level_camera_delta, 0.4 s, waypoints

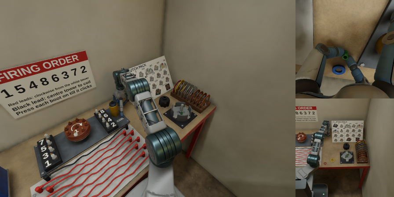R -207 686 754, -10 99 5, -98 -9 -20, 11, tips 0 -16 157, 120 0 142, 0 14 157, -120 0 142. Base. Camera 1566, 0 64 77, 100 0 0

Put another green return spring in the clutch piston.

R504454496500497500497t500501499i495500503m500499499r505500503 B500500500
